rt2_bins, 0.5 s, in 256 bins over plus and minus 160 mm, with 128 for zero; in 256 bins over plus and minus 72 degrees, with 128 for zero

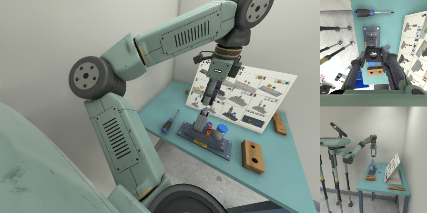R 589 62 237, 1 1 -100, 100 -2 1, 39. Base. Camera 226 45 483, 62 40 -68, 54 -84 0

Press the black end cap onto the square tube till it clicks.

0 123 123 117 128 128 131 192 128 128 128
